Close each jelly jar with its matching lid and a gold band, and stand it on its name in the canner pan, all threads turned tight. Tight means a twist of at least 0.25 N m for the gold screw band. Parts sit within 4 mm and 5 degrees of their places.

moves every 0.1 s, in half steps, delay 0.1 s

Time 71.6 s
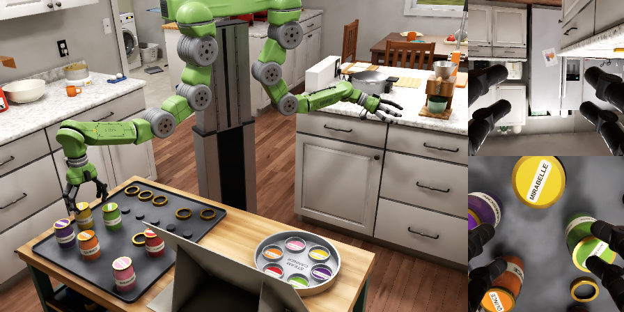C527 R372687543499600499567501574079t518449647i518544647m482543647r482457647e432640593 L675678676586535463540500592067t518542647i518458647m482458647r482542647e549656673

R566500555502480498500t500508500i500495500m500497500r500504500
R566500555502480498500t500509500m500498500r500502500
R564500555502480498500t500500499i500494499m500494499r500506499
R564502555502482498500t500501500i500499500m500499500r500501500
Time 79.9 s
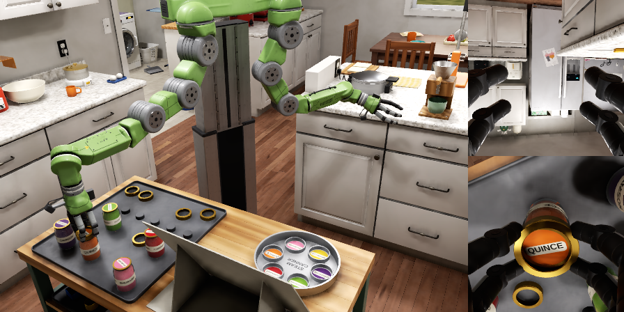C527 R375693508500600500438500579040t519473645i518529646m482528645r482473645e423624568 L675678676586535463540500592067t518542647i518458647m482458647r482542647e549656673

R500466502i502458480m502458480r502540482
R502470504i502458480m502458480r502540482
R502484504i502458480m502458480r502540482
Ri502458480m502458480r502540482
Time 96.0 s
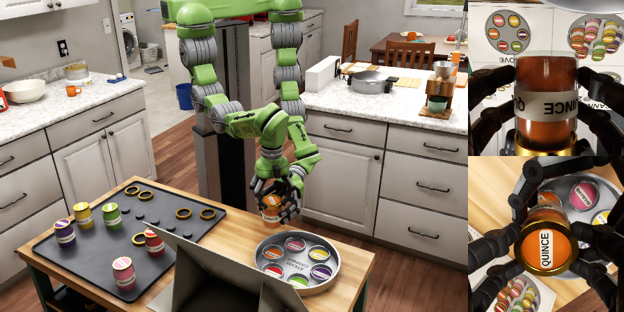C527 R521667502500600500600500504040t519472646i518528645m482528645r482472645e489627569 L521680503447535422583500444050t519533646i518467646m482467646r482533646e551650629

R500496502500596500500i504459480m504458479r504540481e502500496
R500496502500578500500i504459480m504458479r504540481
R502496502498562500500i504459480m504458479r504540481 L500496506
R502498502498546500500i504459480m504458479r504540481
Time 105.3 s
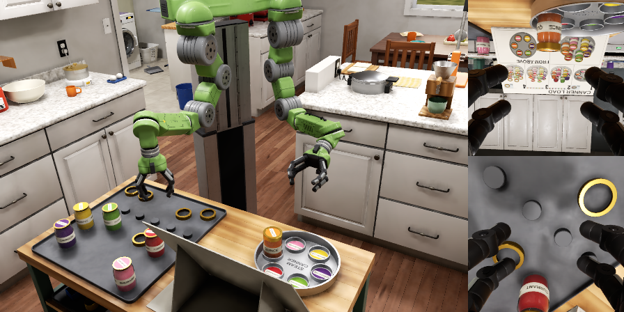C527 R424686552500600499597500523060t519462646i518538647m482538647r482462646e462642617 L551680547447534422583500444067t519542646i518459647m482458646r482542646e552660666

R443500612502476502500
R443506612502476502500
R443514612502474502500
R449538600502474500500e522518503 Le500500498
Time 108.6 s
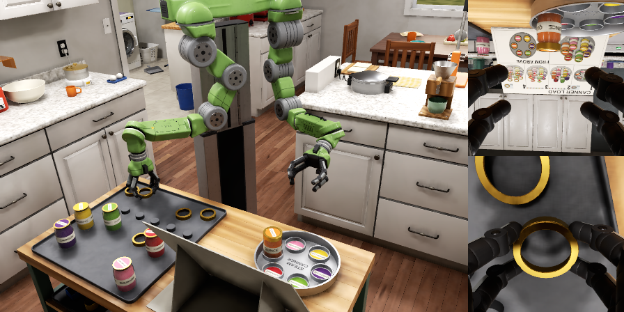C527 R403710592500600500578500562039t519473646i518528646m482528646r482472646e473648625 L551680547447534422583500444067t519542646i518459647m482458646r482542646e552660665

R470402463500456500500r500542480
R456414446500454498500
R443436429500454498500
R434458421500454498500
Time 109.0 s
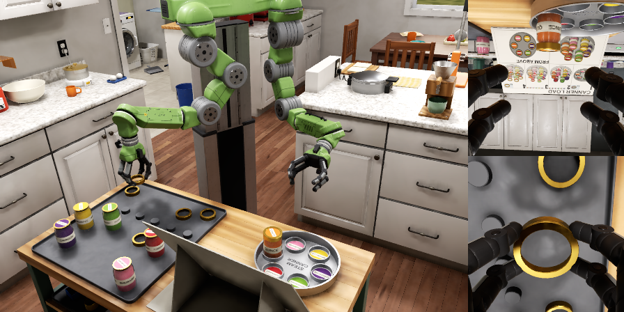C527 R398691585499600500558500582039t519473646i518528646m482528646r482472646e465641621 L551680547447534422583500444067t519542646i518459647m482458646r482542646e552660665

R430478415500456500500
R428490411498456500500
R428496411498454500500
R428498411498454502500
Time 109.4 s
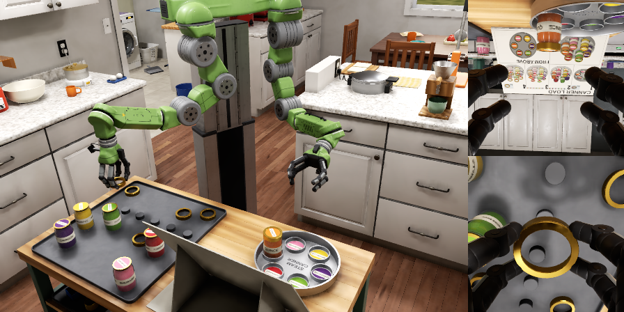C527 R382685565501600501525499597039t519473646i518528646m482528646r482472646e442635606 L551680547447534422583500444067t519542646i518459647m482458646r482542646e552660665

R430498411498454502500
R430498411496454502500
R428498413496454502500
R428500413496456502500
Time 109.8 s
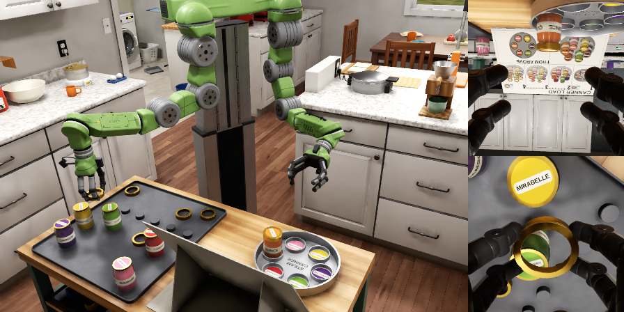C527 R368685547501600501492499600039t519473646i518528646m482528646r482472646e426628591 L551680547447534422583500444067t519542646i518459647m482458646r482542646e552660665

R430500415496456504500
R434502419496458504500
R445508435496466504500
R460512454496478502500e458470458 Le500498500
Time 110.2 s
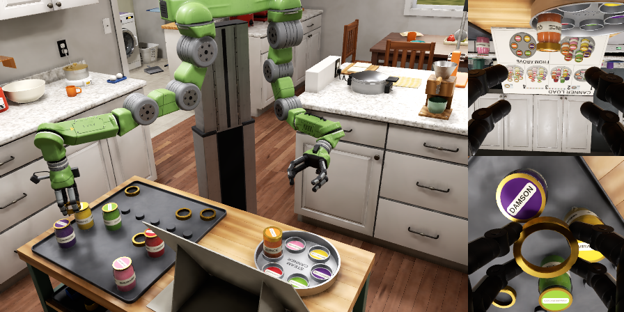C527 R354686529501600502462499593039t519473646i518528646m482528646r482472646e411616577 L551680546447534422583500444067t519542646i518459647m482458646r482542646e552660666

R481512477496488502500
hold
R500500502
hold
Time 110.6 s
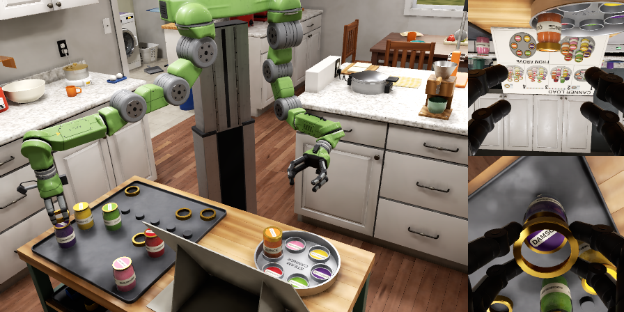C527 R350688525501600501455500589039t519473646i518528646m482528646r482472646e408615574 L550680546447534422583500444067t519542646i518459647m482458646r482542646e552659666

hold
hold
hold
R500510504
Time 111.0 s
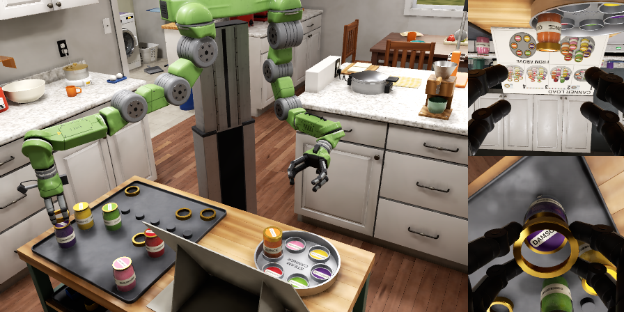C527 R350688524500600500455500590039t519473646i518528646m482528646r482472646e408615574 L551680547447534422583500444067t519542646i518459647m482458646r482542646e552659666

R500520504
R500522504
R500518502
R500516502500500502500
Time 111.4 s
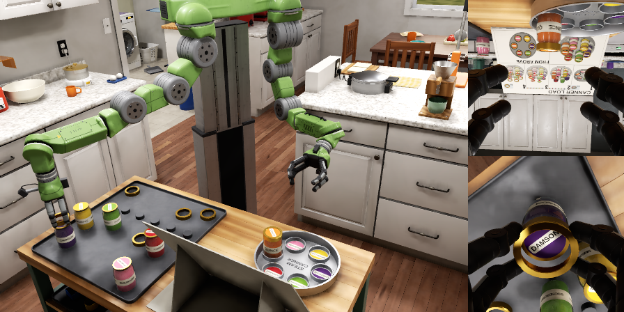C527 R349691525501600500455500590039t519473646i518528646m482528646r482472646e408616574 L551680547447534422583500444067t519542646i518459647m482458646r482542646e552659666

R502512504
R502508504
R502510504
hold
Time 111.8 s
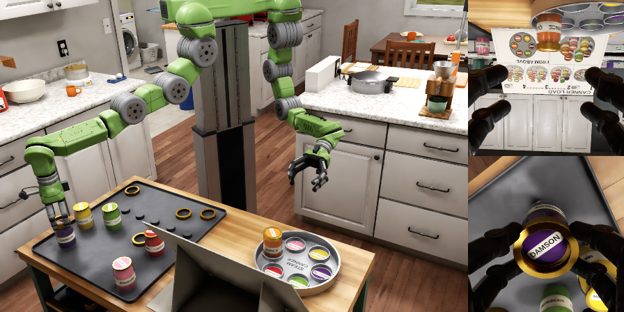C527 R349693524500600500455500590039t519473646i518528646m482528646r482472646e407616573 L551680547447534422583500444067t519542646i518459647m482458646r482542646e552659666

hold
R504494504
R504480504
R502470502
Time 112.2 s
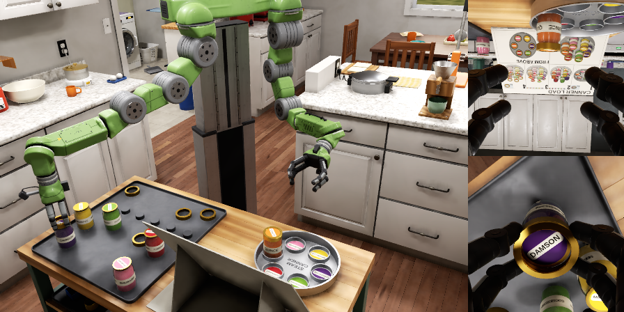C527 R349693525500600500456500590039t519473646i518528646m482528646r482472646e408617574 L551680547447534422583500444067t519542646i518459647m482458646r482542646e552659665

R502468504i501458479m501457479r501541480
R504478506
hold
hold
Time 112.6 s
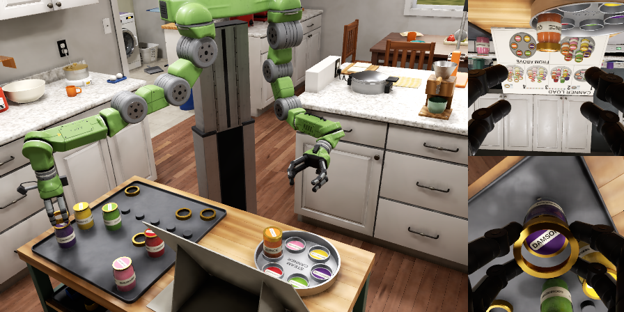C527 R349688524500600500455500590039t519473646i518528646m482528646r482472646e408616574 L551680546447534422583500444067t519542646i518459647m482458646r482542646e552659666

R500498502
hold
hold
R502508504
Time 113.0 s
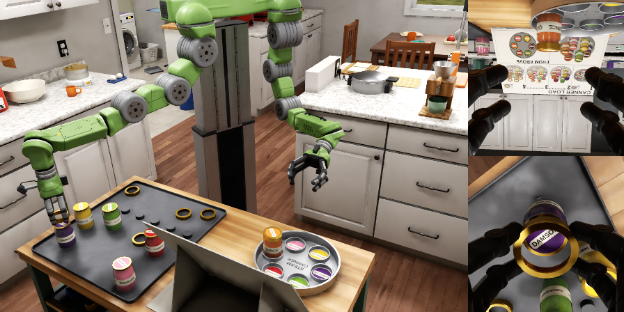C527 R349688524500600500455500590039t519473646i518528646m482528646r482472646e408616574 L550680546447534422583500444067t519542646i518459647m482458646r482542646e552659666

R502516504
R502520502
R500516502
R500512502
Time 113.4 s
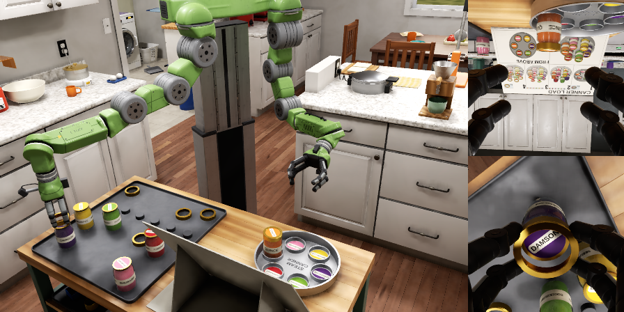C527 R349691524500600500455500590039t519473646i518528646m482528646r482472646e408616574 L551680547447534422583500444067t519542646i518459647m482458646r482542646e552659666

R500506504
R502502504
R504502504
R504506504i501458479m501457479r501542480
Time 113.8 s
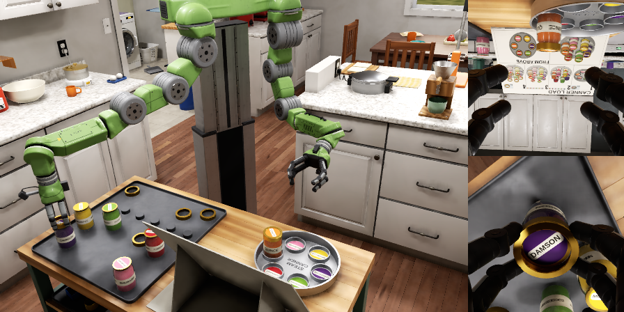C527 R349693524500600500455500590039t519473646i518528646m482528646r482472646e408617574 L551680546447534422583500444067t519542646i518459647m482458646r482542646e552659666

R502510504t499528488i501458479m501457479r501541480
Ri501458479m501457479r501541480
Ri501458478m501457479r501541480
Ri501458479m501458479r501541480
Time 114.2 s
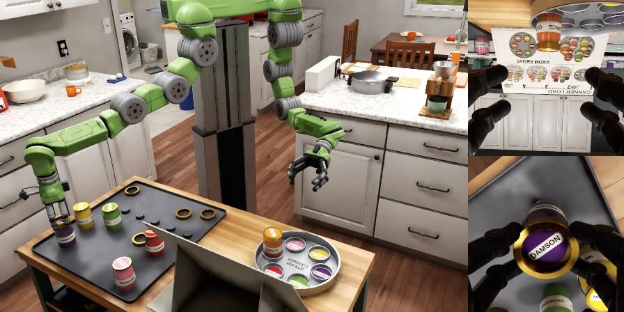C527 R349694524500600500455500590039t519473646i518528646m482528646r482472645e407616573 L551680547447534422583500444067t519542646i518459647m482458646r482542646e552659665

Ri501458479m501458479r501541480
R504506504i501458479m501458480r501541481
R504494504i501458479m501458480r501541481
R502480504i501458479m501458480r501541481
R500470502i501458479m501458479r501541480
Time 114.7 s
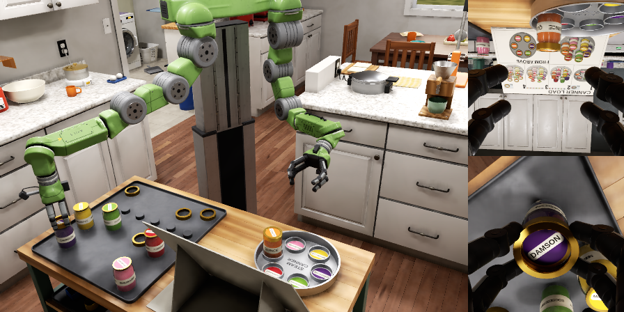C527 R350693525500600500455500590039t519473646i518528646m482528646r482472646e408617574 L551680546447534422583500444067t519542646i518459647m482458646r482542646e552659665

R502468504i501458478m501458479r501541480
R504478504i501458478m501458479r501541480
Ri501458478m501458479r502541480
Ri502458479m502458479r502541480
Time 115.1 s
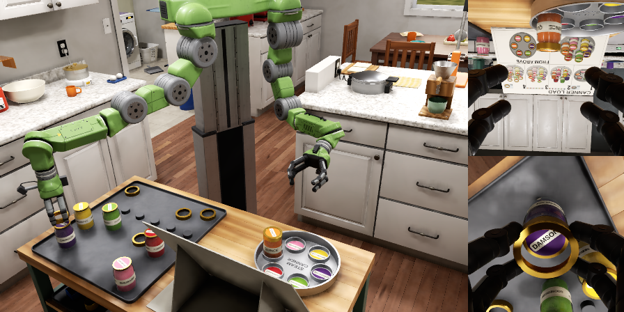C527 R349688524500600500455500590039t519473646i518528646m482528646r482472646e408616574 L551680547447534422583500444067t519542646i518459647m482458646r482542646e552659666

Ri502458479m502458479r502541480
Ri502458479m502458479r502541480
R502508504i502458479m502458479r502541480
R504516504i502458479m502458479r502541480
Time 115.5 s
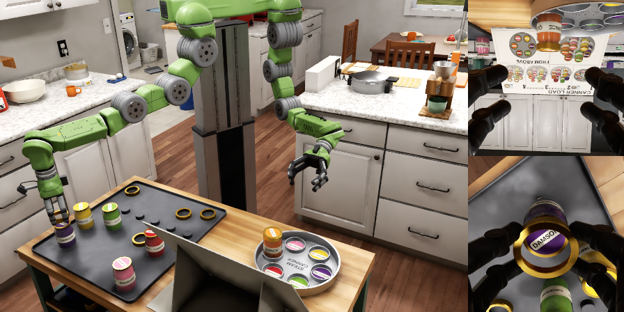C527 R349688524500600500455500590039t519473646i518528646m482528646r482472646e408616574 L551680546447534422583500444067t519542646i518459647m482458646r482542646e552659666

R504520504i502458479m502458479r502541480
R502516502i502458478m502458479r502541480
R500512504i502458478m502458479r502541480
R500506504i502458478m502458479r502541480
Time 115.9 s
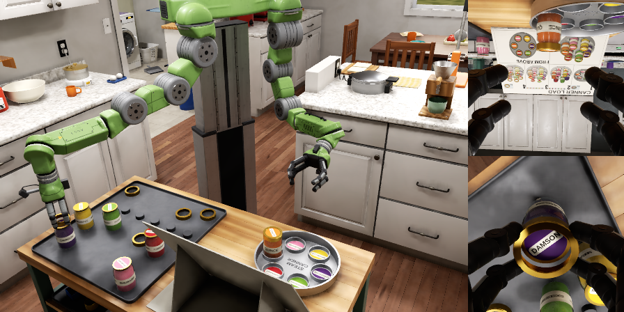C527 R350692525500600500455500590039t519473646i518528646m482528646r482472646e408617574 L551680547447534422583500444067t519542646i518459647m482458646r482542646e552659666

R500502504i502458479m502458479r502541480
R500502502i502458479m502458479r502541480
R502506502i502458478m502458479r502541480
R502508502i502458479m502458480r502541481
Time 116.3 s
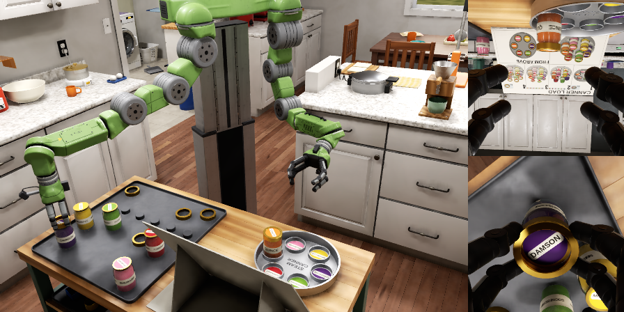C527 R349693524500600500455500590039t519473646i518528646m482528646r482472646e408617574 L551680547447534422583500444067t519542646i518459647m482458646r482542646e552659666

R502510504i502458479m502458480r502541481
Ri502458479m502458480r502541481
Ri502458479m502458480r502541481
Ri502458479m502458480r502541481
